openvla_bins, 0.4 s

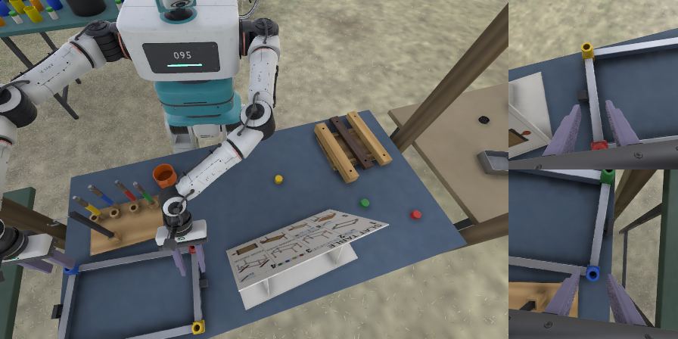R -569 282 697, 0 60 80, -98 15 -11, 50. L -186 301 725, 7 86 51, -98 15 -12, 46. Base. Camera 854, 3 -50 -86

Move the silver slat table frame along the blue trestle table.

127 144 155 128 128 128 100 126 144 155 128 129 129 92 128 128 128
